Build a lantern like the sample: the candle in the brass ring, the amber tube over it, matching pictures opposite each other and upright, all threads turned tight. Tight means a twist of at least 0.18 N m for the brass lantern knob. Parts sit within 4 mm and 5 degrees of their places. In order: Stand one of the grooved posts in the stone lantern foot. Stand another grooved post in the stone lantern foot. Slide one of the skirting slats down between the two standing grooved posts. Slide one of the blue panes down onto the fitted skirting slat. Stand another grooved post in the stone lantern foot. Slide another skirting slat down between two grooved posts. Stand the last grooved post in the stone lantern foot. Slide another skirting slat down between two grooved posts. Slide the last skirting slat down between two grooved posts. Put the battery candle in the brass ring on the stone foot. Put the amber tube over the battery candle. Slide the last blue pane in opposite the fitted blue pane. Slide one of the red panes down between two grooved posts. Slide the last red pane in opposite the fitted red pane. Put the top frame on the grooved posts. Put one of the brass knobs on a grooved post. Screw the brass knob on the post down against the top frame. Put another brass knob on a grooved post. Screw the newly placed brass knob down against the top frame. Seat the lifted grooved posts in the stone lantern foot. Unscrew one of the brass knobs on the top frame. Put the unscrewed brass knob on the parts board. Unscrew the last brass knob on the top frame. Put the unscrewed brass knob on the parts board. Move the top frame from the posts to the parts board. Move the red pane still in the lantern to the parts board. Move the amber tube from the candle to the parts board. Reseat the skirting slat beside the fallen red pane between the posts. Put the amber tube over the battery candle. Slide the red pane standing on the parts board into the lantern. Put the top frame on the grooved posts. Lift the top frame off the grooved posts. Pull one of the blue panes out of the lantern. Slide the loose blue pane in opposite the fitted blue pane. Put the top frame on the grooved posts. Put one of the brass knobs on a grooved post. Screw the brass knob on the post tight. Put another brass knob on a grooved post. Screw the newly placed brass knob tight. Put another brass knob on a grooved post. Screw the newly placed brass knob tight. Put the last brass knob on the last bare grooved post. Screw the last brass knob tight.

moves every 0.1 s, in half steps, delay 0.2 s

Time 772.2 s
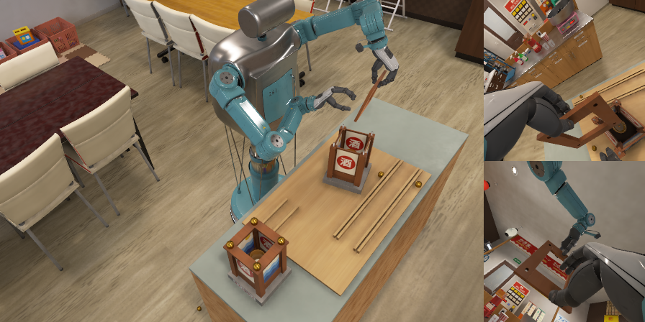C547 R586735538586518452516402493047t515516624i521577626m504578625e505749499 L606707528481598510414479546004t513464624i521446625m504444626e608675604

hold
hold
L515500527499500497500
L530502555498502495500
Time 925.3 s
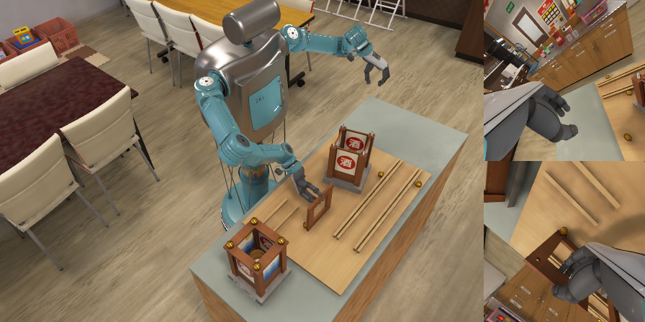C547 R547789464571503429498600502027t515526624i521567625m504567625e474717466 L620739573500600500406500535030t515475625i521431626m504431626e600734641

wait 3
R501492498e493498497
R503482497e487496495
R504470495e481494493
R504460495499500502500e482482491
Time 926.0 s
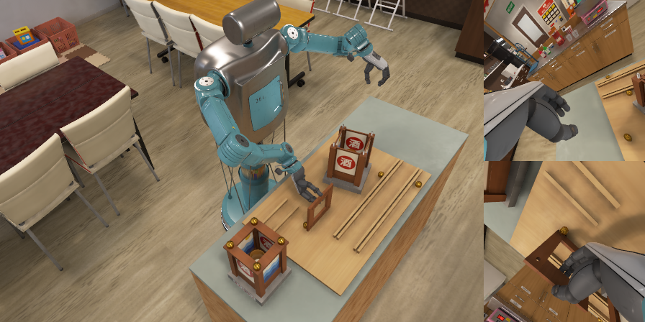C547 R547788463571503429498600502027t515526624i521567625m505568625e473717466 L620739573500600500406500535030t515475625i521431626m504431626e600734641

R503452497
R503452499500500500500
R501468498
R500488500
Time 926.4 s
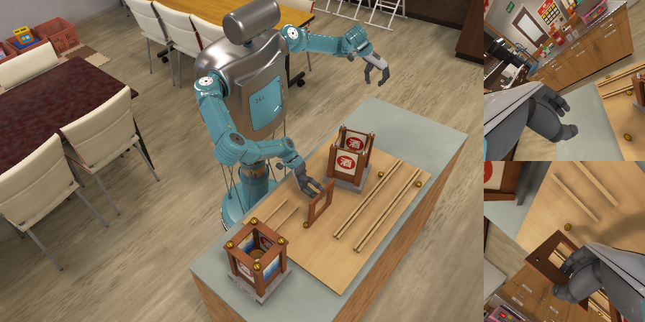C547 R548779463571503429497600502027t515526624i521567625m505568625e470714464 L620739573500600500406500535030t515475625i521431626m504431626e600734641

hold
hold
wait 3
R507472505512508503500
R511444511526516504500
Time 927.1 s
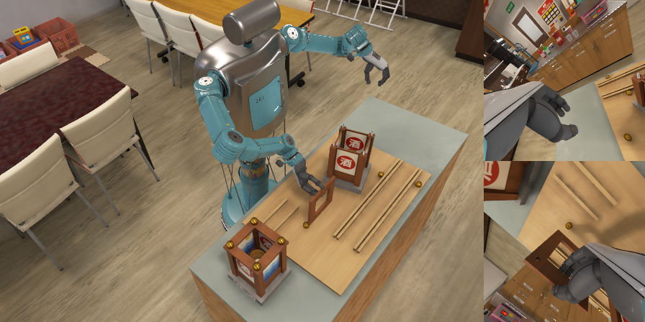C547 R548776463571503429498600502027t515526624i521567625m505568625e469711464 L620739573500600500406500535030t515475625i521431626m504431626e600734641

R515432517533520504500
R515434517533520504500
R516434515530520505500
R515436517532520506500
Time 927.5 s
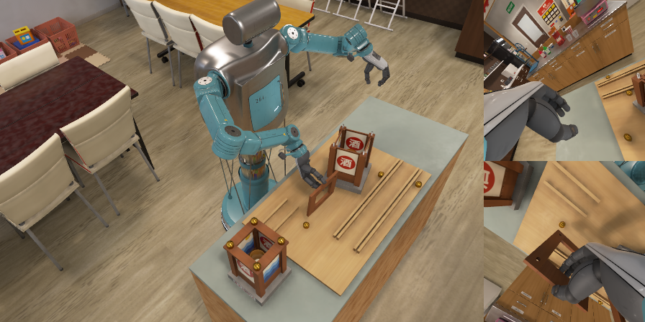C547 R549768464564516424496598518027t515526624i521567625m505568625e469704464 L620739573500600500406500535030t515475625i521431626m504431626e600734641

R516438519533520504500
R516440519533520504500
R519442518533520504500
R520444521533520504500
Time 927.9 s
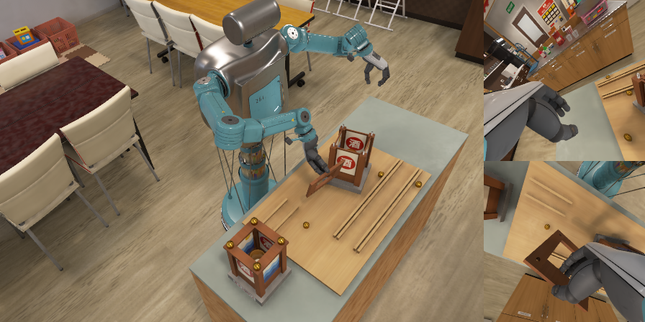C547 R552757467553534422497593538027t515526624i521567625m505568625e471696465 L620739573500600500406500535030t515475625i521431626m504431626e600734641

R521446523530520505500e522470515
R521450523530520505500
R525454525533520504500
R526462527533520504500
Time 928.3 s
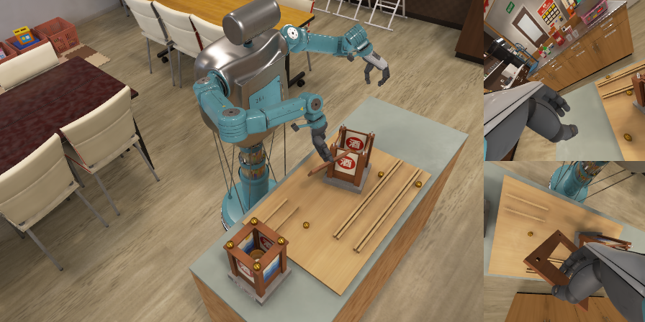C547 R556744473538556426502579561027t515526624i521567625m505568625e475690468 L620739573500600500406500535030t515475625i521431626m504431626e600734641

R528466528531520504500
R530472533531520504500
R536482540533518504500
R539492543532518506500
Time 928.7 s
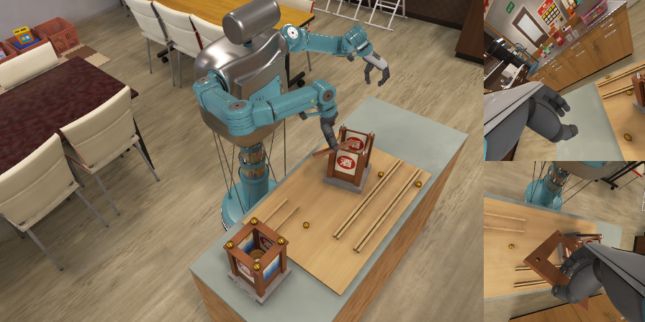C547 R561736479526573437510563577027t515526624i521567625m505568625e482688471 L620739573500600500406500535030t515475625i521431626m504431626e600734641

R541500544530520505500
R539506543531520504500
R538512541533520504500
R535520537533520504500e531520521
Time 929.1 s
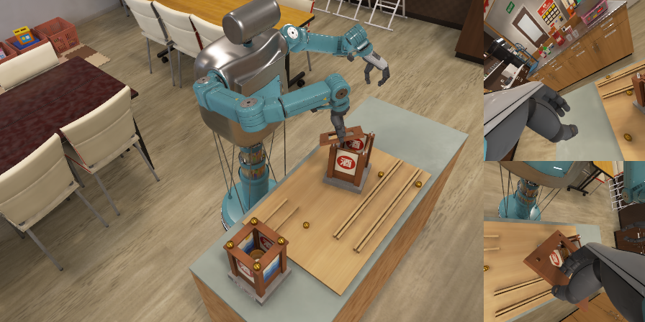C547 R568734488514587453519544588027t515526624i521567625m505568625e491690477 L620739573500600500406500535030t515475625i521431626m504431626e600734641

R532528534531520504500
R530536529531520504500
R527544525533520504500
R523552524531518504500
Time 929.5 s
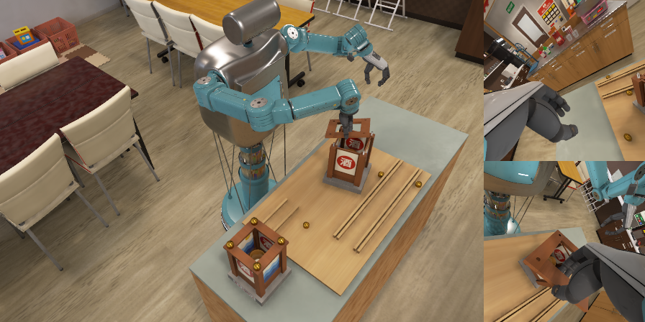C547 R575738497506596474532523592027t515526624i521567625m505568625e499695481 L620739573500600500406500535030t515475625i521431626m504431626e600734641

R519560518526516504500
R516562515523514502500
R509558510516510502500
R504550506508506501500
